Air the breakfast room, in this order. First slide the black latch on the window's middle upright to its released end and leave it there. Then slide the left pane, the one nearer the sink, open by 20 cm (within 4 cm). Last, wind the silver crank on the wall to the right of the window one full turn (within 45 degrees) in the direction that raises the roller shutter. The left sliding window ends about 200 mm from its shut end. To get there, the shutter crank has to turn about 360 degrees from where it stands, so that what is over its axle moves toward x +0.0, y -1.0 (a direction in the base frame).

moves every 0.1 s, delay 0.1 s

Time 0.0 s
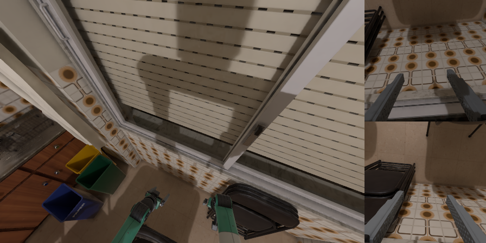C551 R541715263500600500409500542080e533611220 L468714283520588543409500542080e432635206 E525551

hold
E490492
E469475
E444456
E433447
E444455
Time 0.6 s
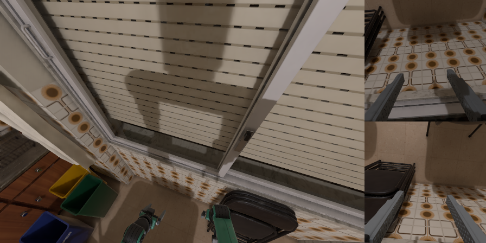C543 R535718268500600500403500526080e535613224 L460717275512588546403500526080e438638193 E515543

hold
hold
hold
hold
hold
hold
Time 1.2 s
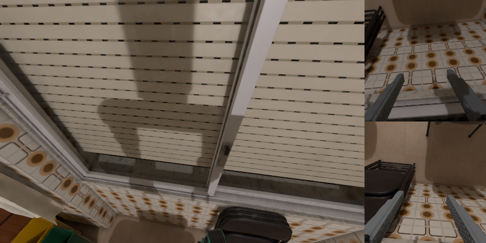C538 R530720271500600500401500514080e535615228 L455719269507588547401500514080e442640185 E508538

hold
B500504500
B501513500
B503527500
B504540500
B505551500
B505559500
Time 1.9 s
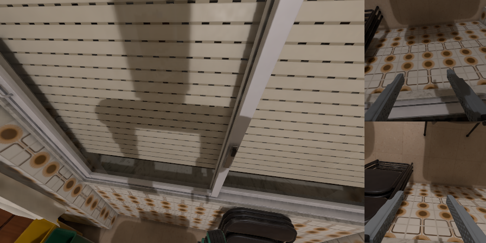C538 R530720271500600500401500514080e532615228 L455719269507588547401500514080e439640185 E508538

B505564499
B506566499
B506564500
B506560500
B504552500
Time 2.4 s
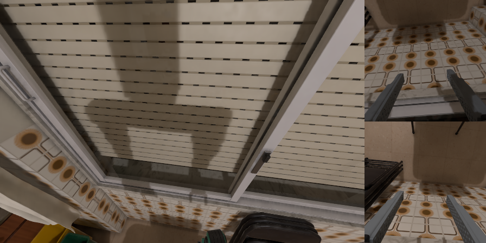C538 R530720271500600500401500514080e532615228 L454719269507588548401500514080e439640185 E508538

B504542500
B503529500
B502516500
hold
hold
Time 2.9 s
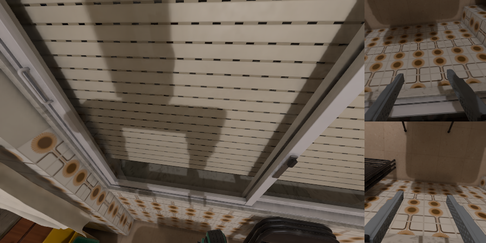C538 R530720271500600500401500515080e535615227 L454719269507588547401500515080e442640185 E508538

hold
hold
hold
R499503512507500501500e502514487 L498496503501500500500
R499504522514499501500e502523477 L495491506503499500500
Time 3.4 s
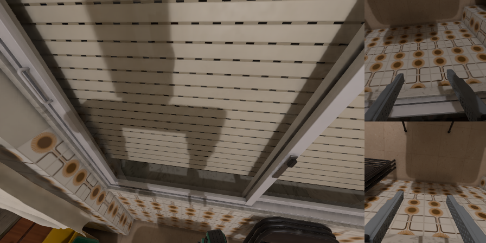C538 R530720271500600500401500514080e535616227 L455719269507588547401500514080e442640185 E508538

R506503525517495497500 L491483511505499500500
R515500522516490491497 L488476515507498500496
R522497519514487486500 L484469520509498500500
R525494517512486483495 L481464523511498500494
R527491516512485482500 L479460524512497500500
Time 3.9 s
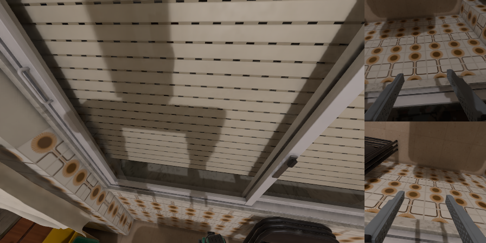C538 R535720279507598520400506504075e536625217 L450711274506584555401499512080e442640183 E508538

R527489516511485482500 L478458525512497500500
R527487514511485481500 L478457524512497500500
R527485514510486481496 L478456525512497500495
R527483512509486480500 L478456525512497500500
R528482512508486480500 L478456525513497500500
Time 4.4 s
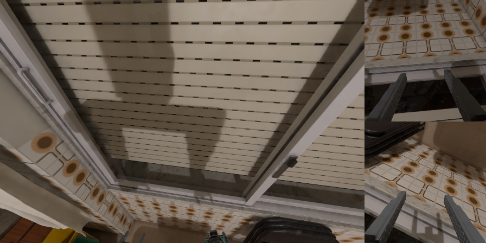C538 R545715285525589538406532487071e536630209 L442694284504574568400498509070e443640183 E508538

R528480512507486480500 L478456524513497500500
R528479511507487479496 L478456523512497500496
R527477511507487479500 L478455523512498500500
R527476510507487479500 L478455522512498501500
R526475509506487479500 L478455522512498501500
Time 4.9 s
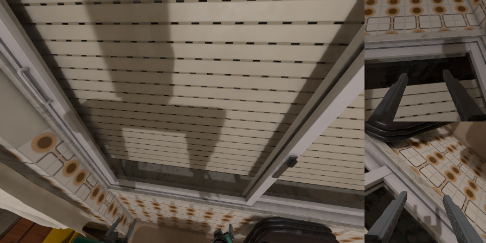C538 R556707290540575552423558475067e538633203 L433676294502561579400497505066e443640186 E508538

R526473509505487478496 L478455521512497500496
R525472509505488478500 L478454521512497500500
R525471509505488478500 L478454521512498500500
R524470508505488478500 L478454520512498500500
R524469507504488477496 L478454520512498500496
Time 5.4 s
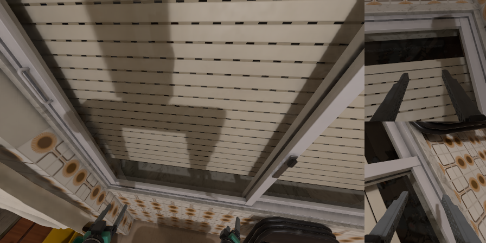C538 R567696294549558565449580468063e540635198 L424658302499547588400496501062e441640191 E508538

R523468507504488477500 L477454519512498500500
R523468507504489477500 L478454519512498501500
R522467507504489477500 L478454519512499501500
R522466506503489477496 L478453518512499500496
R521465506502489477500 L478453517511499500500
